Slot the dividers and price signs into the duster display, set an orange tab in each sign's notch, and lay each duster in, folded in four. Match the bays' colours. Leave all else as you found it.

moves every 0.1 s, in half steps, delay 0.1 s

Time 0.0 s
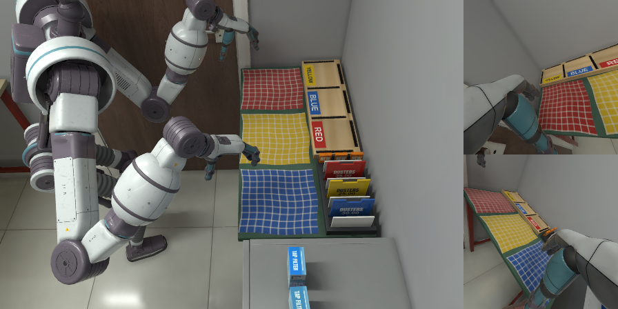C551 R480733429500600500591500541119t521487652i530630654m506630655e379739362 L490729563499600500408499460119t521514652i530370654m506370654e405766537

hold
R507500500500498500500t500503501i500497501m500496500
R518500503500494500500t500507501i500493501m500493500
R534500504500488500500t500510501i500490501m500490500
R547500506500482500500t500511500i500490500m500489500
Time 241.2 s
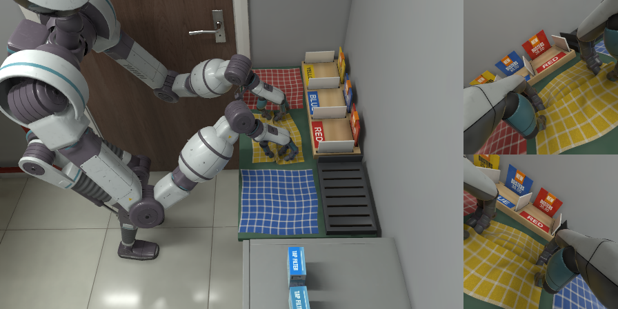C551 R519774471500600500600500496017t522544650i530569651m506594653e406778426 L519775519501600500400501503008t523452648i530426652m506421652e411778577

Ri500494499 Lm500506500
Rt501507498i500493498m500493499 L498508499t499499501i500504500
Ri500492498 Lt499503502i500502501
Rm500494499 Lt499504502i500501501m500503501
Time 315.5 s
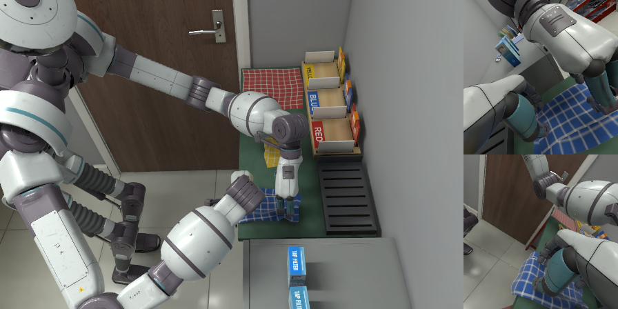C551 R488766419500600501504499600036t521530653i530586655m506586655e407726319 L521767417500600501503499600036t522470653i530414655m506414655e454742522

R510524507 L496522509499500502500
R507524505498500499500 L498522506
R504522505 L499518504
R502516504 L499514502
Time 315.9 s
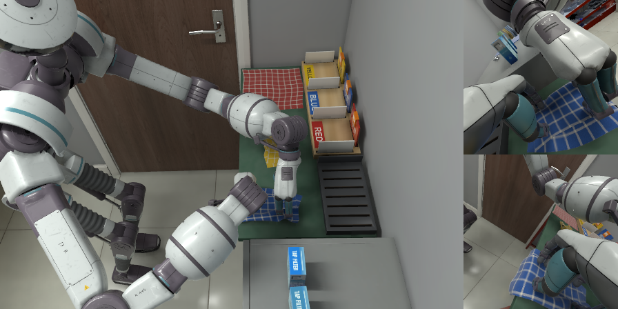C551 R489771421500600500504500600036t521530653i530586655m506586655e409729321 L521771419500600500503500600036t522470653i530414655m506414655e452745523

R502512501 L499512502
hold
R500502500
hold
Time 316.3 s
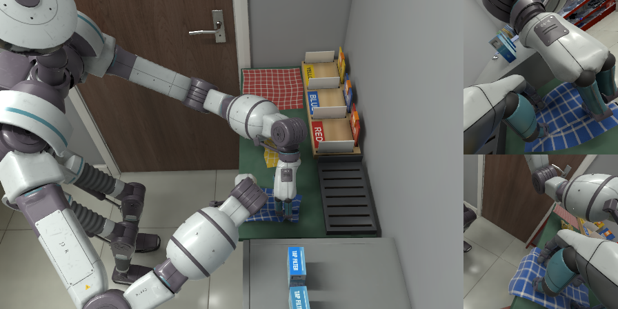C551 R490773421500600500504500600036t521530653i530586655m506586655e409730322 L521773419500600500503500600036t522470653i530414655m506414655e452746524

hold
hold
R500502500 L500502500
hold
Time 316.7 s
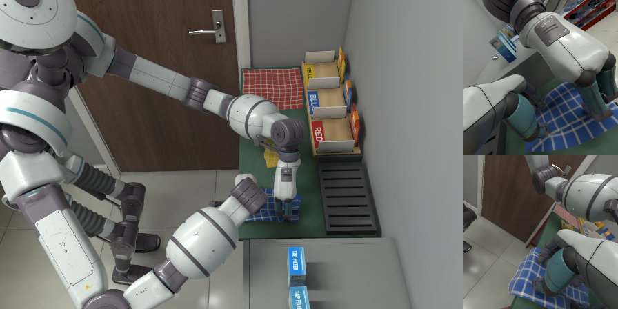C551 R490773421500600500504500600036t521530653i530586655m506586655e409730322 L521773419500600500503500600036t522470653i530414655m506414655e452746524

R500502500 L500504500
R500502500
L500504500
hold
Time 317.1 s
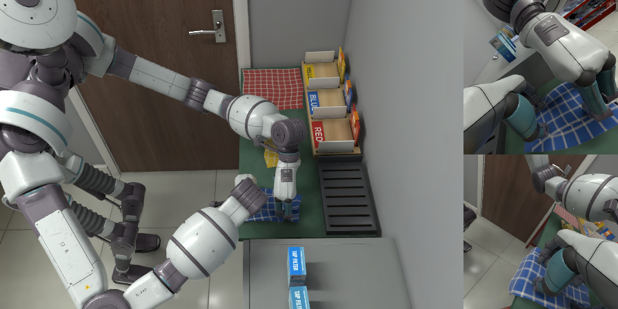C551 R490774421500600500504500600036t521530653i530586655m506586655e409730322 L521773419500600500503500600036t522470653i530414655m506414655e451746524

R502502504 L499502504
R501502508 L501502508
R500502510 L501504508
R500502510 L501504508
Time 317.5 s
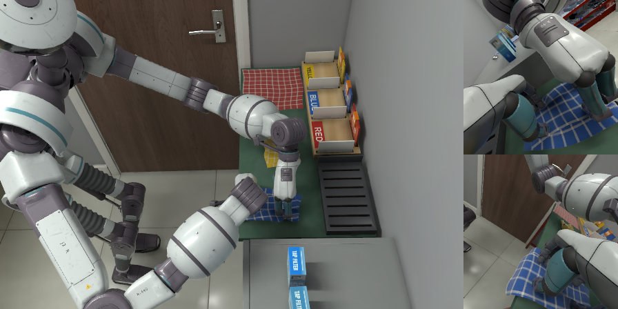C551 R490774422500600500504500600036t521530653i530586655m506586655e409731322 L521773420500600500503500600036t522470653i530413655m506414655e451746524

R500502510 L500502510
R500502510m500501500 L500502510i499502499
R500502510 L500504510
R500502510 L501502508
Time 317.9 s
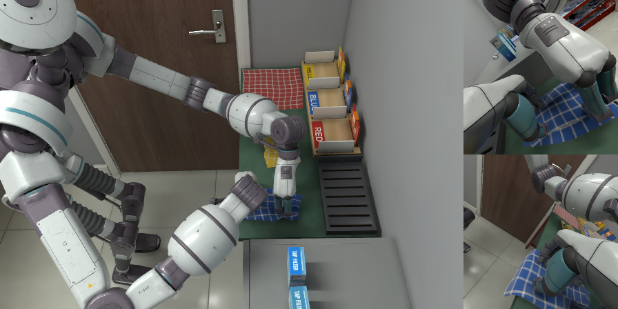C551 R490774424500600500504500600036t521529653i530586655m506586654e410731323 L521773422500600500503500600036t522470653i530414654m506414655e451746526

R502502511 L501502508i500501500
R502502511 L501502508
R500502510 L500502510i501500501
R501502508m500502500 L502504511t499502501
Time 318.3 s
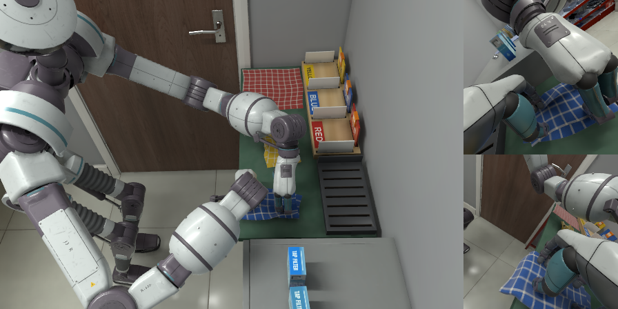C551 R490774426500600500504500600036t521529653i530586654m506586654e411732324 L521773424500600500503500600035t522469653i529414654m506414655e451746527

R501502508 L502502511
R501502508t500501501 L501504508i500501500
Rm500501501
R500502503i501501500 Lt500502500
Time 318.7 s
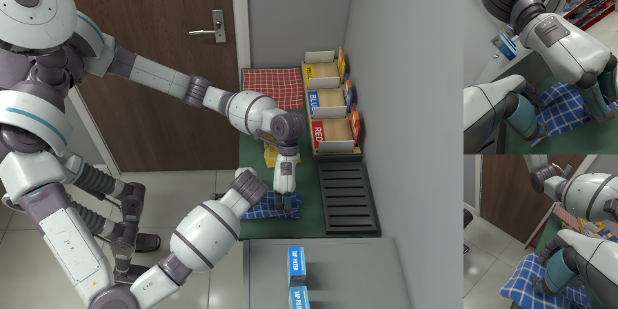C551 R490774428500600500504500600037t521529654i530586654m506587654e412732325 L521773425500600500503500600036t521470654i530413655m506414655e450747528

Rt500502500 Li500501499
hold
Rt500502499
Lt501502500i500501500
Rt500502499i499500500
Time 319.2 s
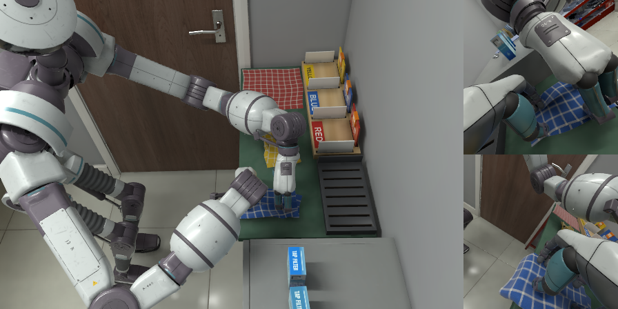C551 R490774428500600500504500600036t521530654i531586654m506586655e412732325 L521773425500600500503500600035t521470653i530414654m506414655e450747528

hold
Rm499501501
hold
hold
Ri500501501 Le512480521
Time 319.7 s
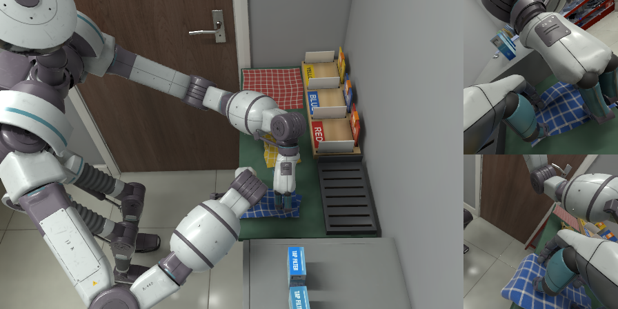C551 R490774428500600500504500600035t521531653i530586654m505586655e412732325 L521773425500600500503500600036t521470653i530414654m506414655e450747528

Rt500499500 Le524460539
L499504502e526450543
Rm500502500 Le525450540
Rm501502500 Le526448536
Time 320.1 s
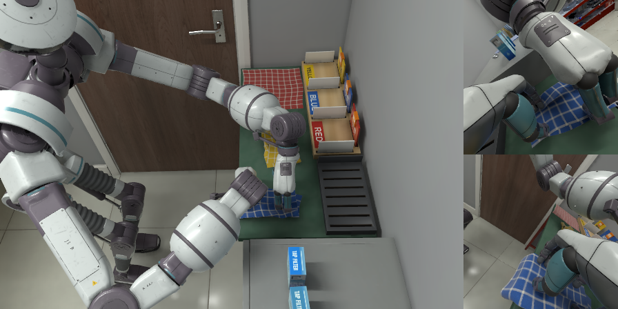C551 R490774428500600500504500600036t521530653i530586655m505586655e412732325 L521773425500600501503499600036t521471653i530414654m506414655e454740534

L500504500499502502500m500499500e526448533
Le524444529
L499506502i500499501e523444526
R500500500i500501499 L499502502t501503501i500496501m500496500e519448521
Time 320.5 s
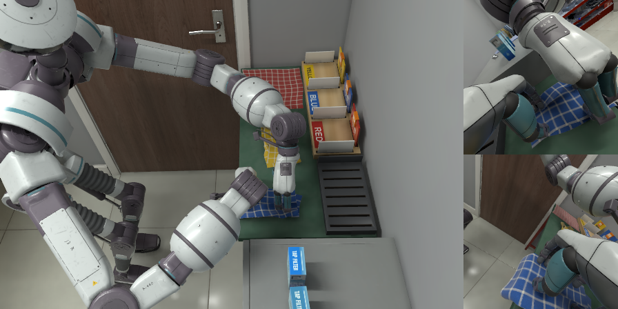C551 R490774428500600500504500600036t521530653i530586655m506587654e412732325 L521773425500600501504499600037t521471653i530415654m506414654e460728541

R500492500 L499492502t501508500i500492500m500493500e512466514
R501482498 L499478502t500512500i500487500m500491500
R501468498m500499500 L496462502t500511500i500488500m500490500
R501456496i500499500 L494446505498500499500t499510500i500490500m500490500
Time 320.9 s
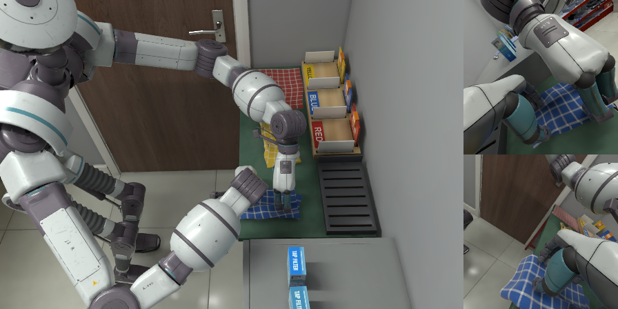C551 R490771428500600500504500600037t521530653i530587654m506588655e412732325 L521770426500600500503500600055t522480653i530404655m506406655e463720544

R499450492 L489446512497496498500t500509500i500491500m500489500
R499448487 L482454519496488499500t500510500i500490500m500489500
R501450478 L474468530493482500500e483494562
R499456470 L467480536491478499500
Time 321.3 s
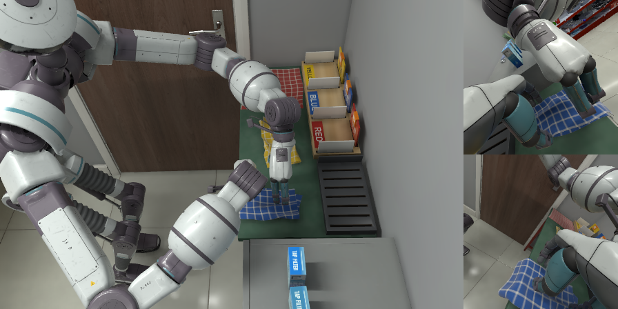C551 R490760426501600500504500600036t521530653i530586654m506587655e414728324 L518759429501600498498502600079t521492654i530392655m506392655e463717550

R498462462 L464490541490474497500
R500462456 L461490541490472497500
R498466452 L461490541490474497500
R498466452 L461490541490474497500
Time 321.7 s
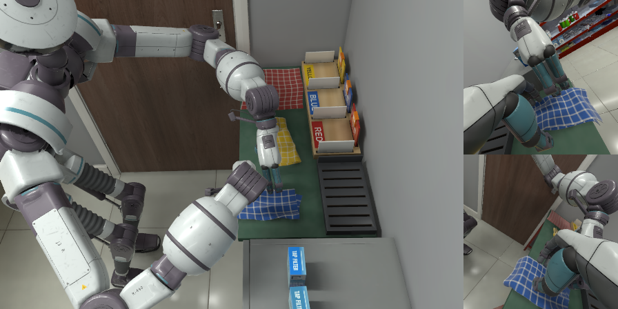C551 R490752417501600500504500600036t521530653i530586654m506587655e412723319 L510756437505600492478509597084t522494654i530390655m506390655e456718566

R498466452 L464492541490474497500
R498466452e485470477 L462492539490474497500
R498468452499500502500e483472478 L462492544490472497500
R496466460e484474481 L464490558490472497500
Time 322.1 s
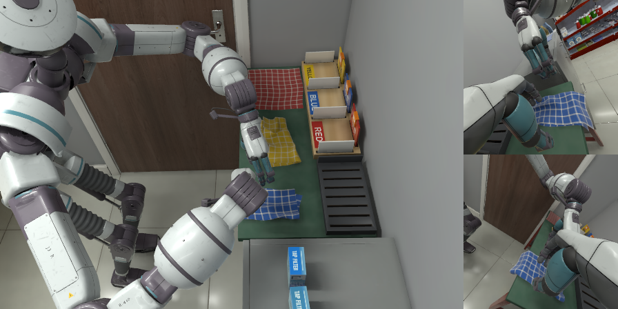C551 R489745404500600501504499600036t521530653i530586654m506587655e407717314 L502754442509599486461517590084t522494654i530390655m506390655e447721579

R496464470e484476481 L463490567488472496500
R500502527e504506505 L498498513497500500500 B500500499
hold
R502514528
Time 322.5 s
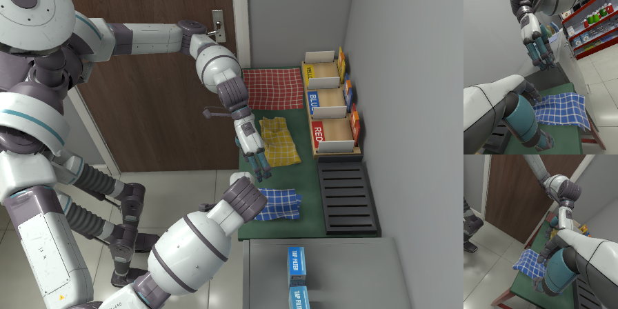C551 R488743402500600501504499600036t521530653i530586654m506586655e404714311 L499753444511598483457520588084t522494654i530390655m506390655e443723582

hold
R501500508500500500500
L500500503 B500500500
L498496496
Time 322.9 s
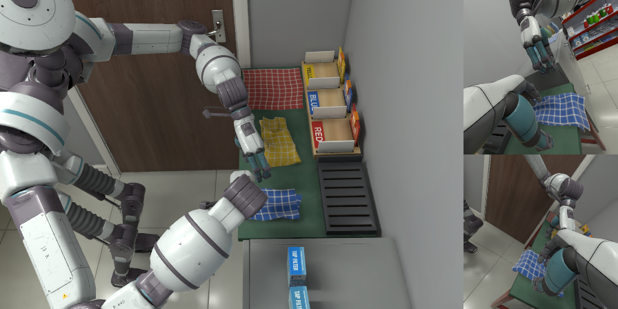C551 R489743402500600501504499600036t521530653i530586654m506586655e406716312 L499753444511598484457519588084t522494654i530390655m506390655e443723582

L497494493
L499494492
hold
hold
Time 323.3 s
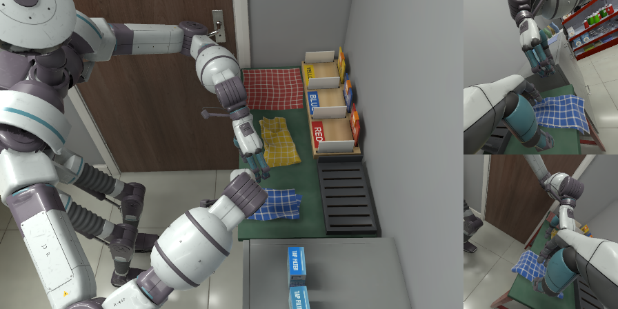C551 R489743403500600500504500600036t521530653i530586654m506586655e406716312 L498752442510598483457520588084t522494654i530390655m506390655e444723581

hold
hold
R498496499
R496490495
R497482490
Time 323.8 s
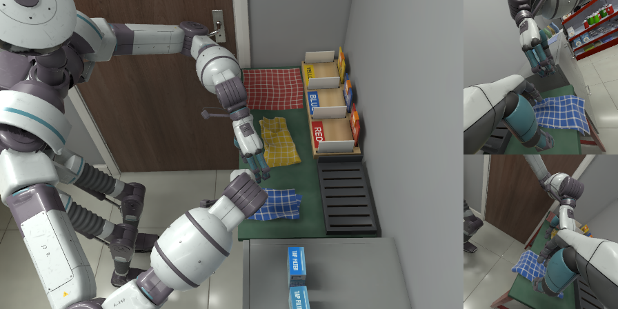C551 R489742403500600500504500600036t521530653i530586654m506586655e405716312 L499752442510598483457520588084t522494654i530390655m506390655e445723580

R494476488
R493472485
R493468485
R492470487
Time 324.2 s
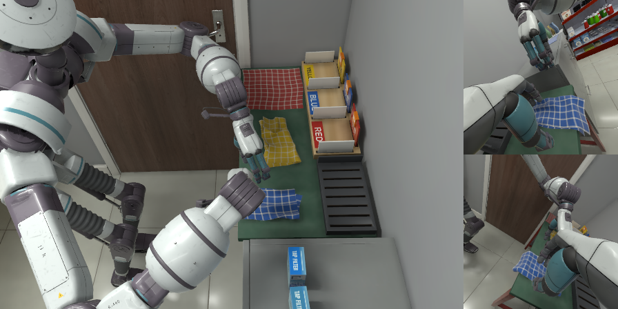C551 R487737400500600500504500600036t521530653i530586654m506586655e404713310 L499752442510598483457520588084t522494654i530390655m506390655e445723580

R494474488
R495482489
R497486493
hold
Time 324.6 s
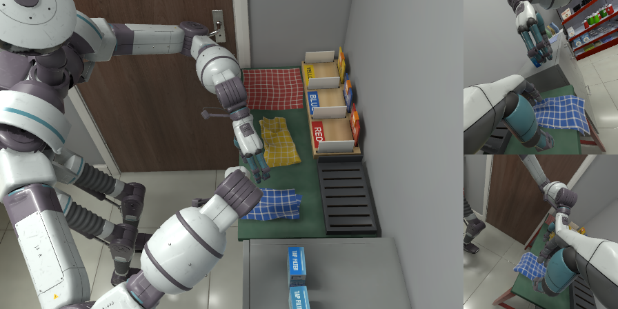C551 R486732397500600500504500600036t521530653i530586654m506586655e403711309 L499752442510598483457520588084t522494654i530390655m506390655e445723580

hold
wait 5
B500499500
B500495500
R502502501 B500489500
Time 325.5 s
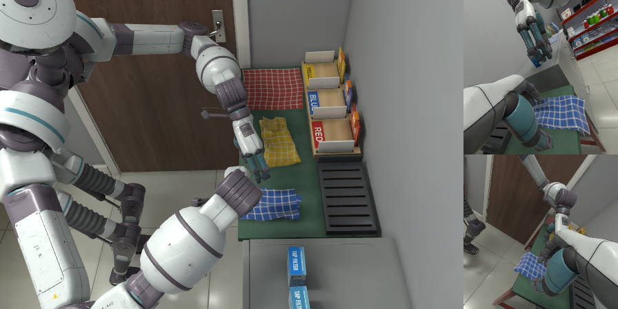C551 R486731397500600500504500600036t521530653i530586654m506586655e403710308 L499752442510598483457520588084t522494654i530390655m506390655e445723580

R501502498 B500482500
R501502496500500500500 B500476500
B500472501
B500468501
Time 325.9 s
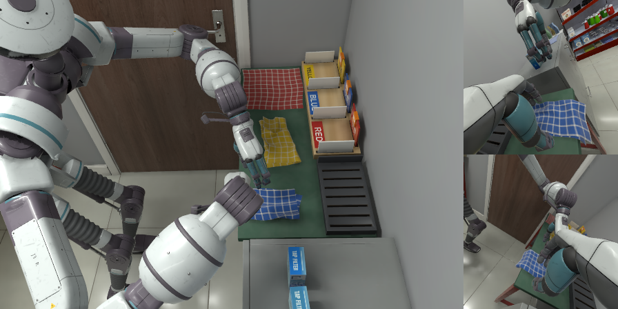C551 R486731391500600500504500600036t521530653i530586654m506586655e403710302 L498752435510598483457520588084t522494654i530390655m506390655e444723573

B500466500
B500465500
B500465500
B500465500
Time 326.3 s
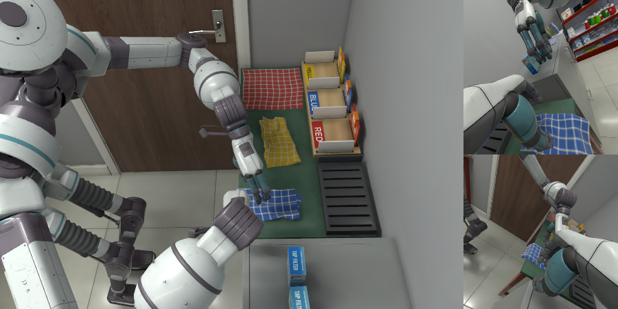C551 R485731376500600500504500600036t521530653i530586654m506586655e403710287 L498752421510598483457520588084t522494654i530390655m506390655e444723559

B500467500
B500471501
B500475501
B500480500
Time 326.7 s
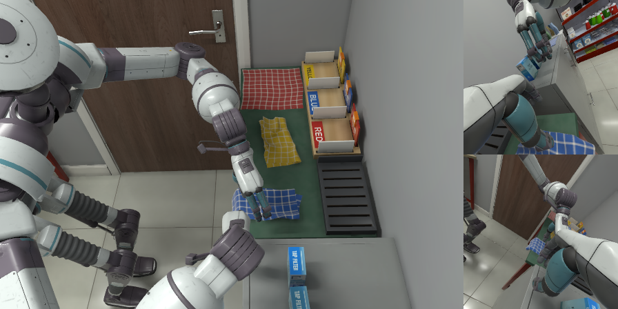C551 R485731362500600500504500600036t521530653i530586654m506586655e402710273 L497752407510598484457519588084t522494654i530390655m506390655e443723545

B500485500
B500491500
hold
hold
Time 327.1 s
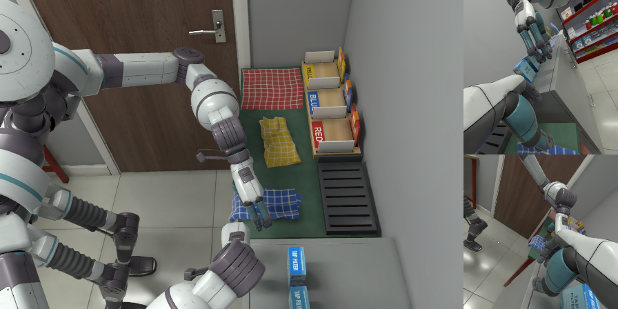C551 R484732355500600500504500600036t521530653i530586654m506586655e402710266 L497752400510598484457519588084t522494654i530390655m506390655e442723538

hold
hold
hold
L496500502498496499500
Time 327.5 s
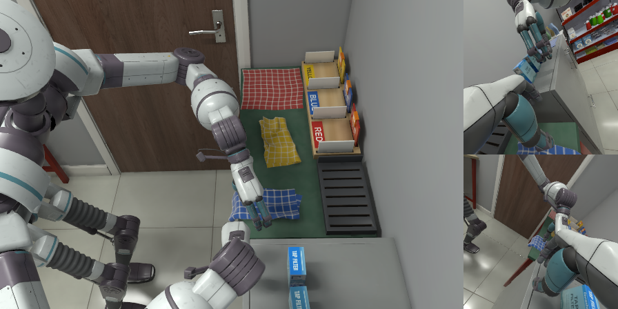C551 R485731356500600500504500600036t521530653i530586654m506586655e402710267 L497752401510598483457520588084t522494654i530390655m506390655e442723538

L490500507495494497500
L484502516493490495500
L479502519490484493500
L475502521489480492500
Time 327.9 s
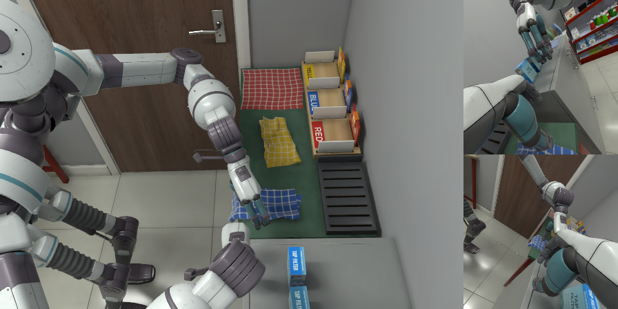C551 R485731356500600500504500600036t521530653i530586654m506586655e402710266 L495752402513597481453523585084t522494654i530390655m506390655e439725541

L471504524487480491500
L470504525487478491500
L470504525487478491500
L471504524487478491500
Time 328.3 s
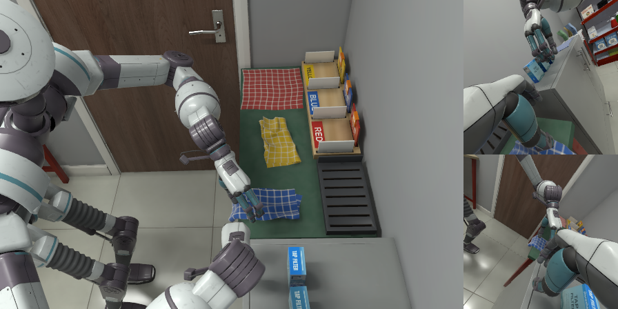C551 R484731356500600500504500600036t521530653i530586654m506586655e402710266 L490753407523594475442533575084t522494654i530390655m506390655e428733547

L471506524488478489500
L470506525488478489500
L470506525486478488500e432544513
L469508522488480486500e430544509
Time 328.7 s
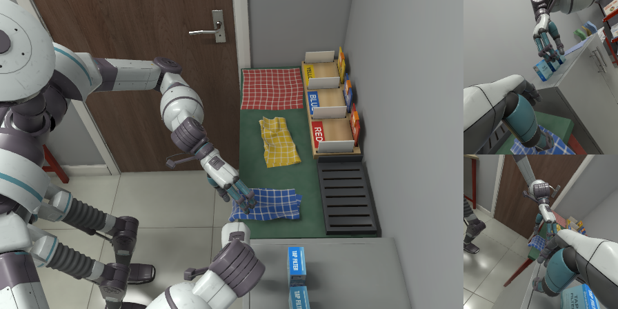C551 R485731356500600500504500600036t521530653i530586654m506586655e402710266 L484753412533590471434544561084t522494654i530390655m506390655e414742551

L471512521489480485500e423550502
L470516518490480483500
L470518518491482481500
L470520518489482480500
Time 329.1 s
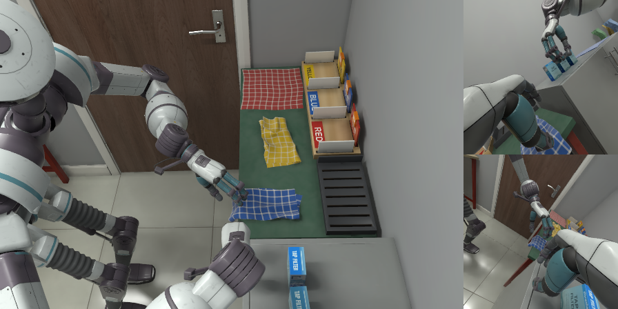C551 R484731356500600500504500600036t521530653i530586654m506586655e402710266 L478755416547583469432556547084t522494654i530390655m506390655e398752552

L470520518489482480500
L470522518492482480500
L471522516492482480500
L471522516489482480500e389542470
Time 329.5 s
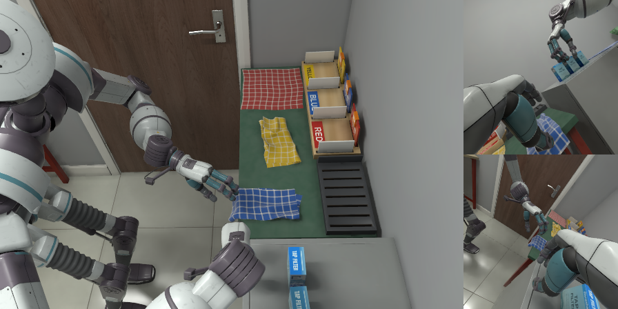C551 R484731356500600500504500600036t521530653i530586654m506586655e402711266 L472759420562573470435568534084t522494654i530390655m506390655e377763550

L471522516489482480500e388538465
L474524513491482479500e390534459
L479526512492482477500e394532452
L484530508495484477500e405528447
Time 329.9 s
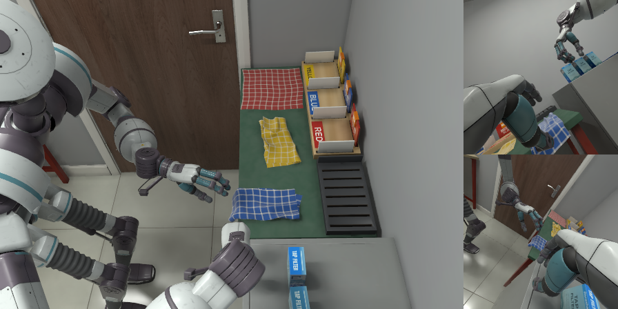C551 R484731356500600500504500600036t521530653i530586654m506586655e402710266 L466763424575561473443579520084t522494654i530390655m506390655e354770543

L489534505495486477500
L494536501495488477500
L496536499496488475500
L496536499496488475500
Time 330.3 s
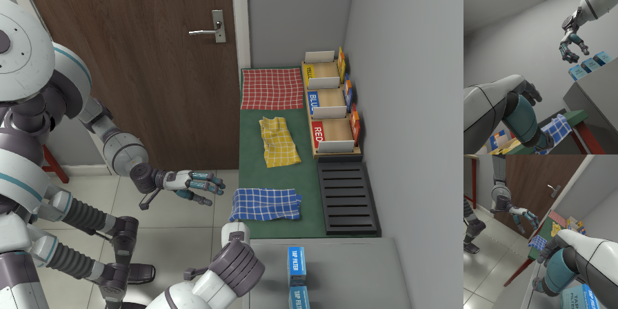C551 R484731356500600500504500600036t521530653i530586654m506586655e402710266 L464769426586546479456589511084t522494654i530390655m506390655e337775533

L496534499495490477500
L498530499493490478500
L498526499497492480500
L498520499498494486500
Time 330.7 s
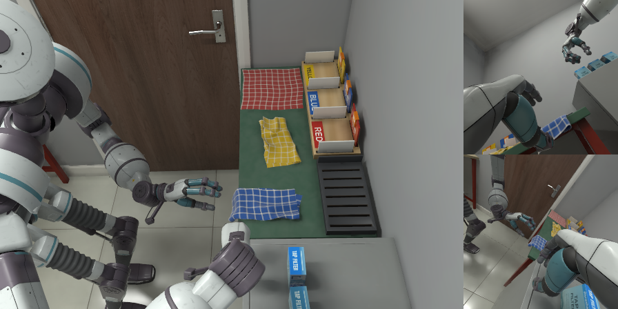C551 R484731356500600500504500600036t521530653i530586654m506586655e402710266 L463775426594529485471596505084t522494654i530390655m506390655e337777529

L500514500499496492500
L500508500499498494500
hold
L500500500
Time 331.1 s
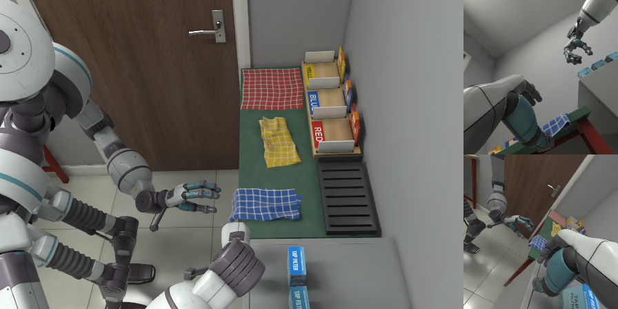C551 R484731356500600500504500600036t521530653i530586654m506586655e402710267 L463778426597521487480598503084t522494654i530390655m506390655e340778528

hold
hold
L504500501
L507500500
L510500500
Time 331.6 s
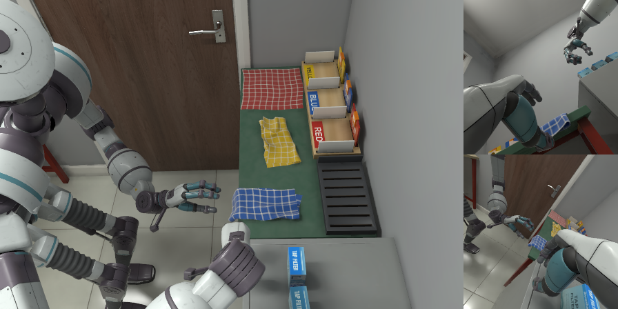C551 R484731356500600500504500600036t521530653i530586654m506586655e402710267 L463778426597521487480598503084t522494654i530390655m506390655e340778528

L511502498
L513502499
L513502499
L510502500
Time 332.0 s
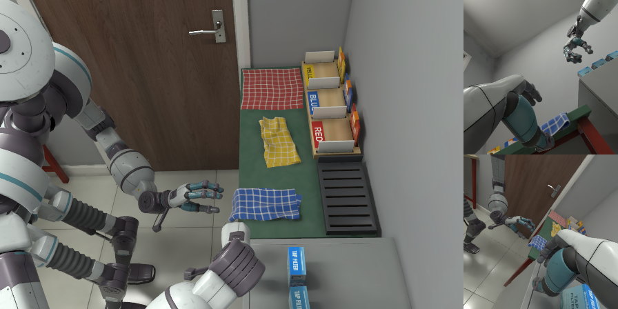C551 R484731356500600500504500600036t521530653i530586654m506586655e402710266 L466778426597520487480598503084t522494654i530390655m506390655e341779527

L510502500
L510502500500498500500
L513500499
L511500498
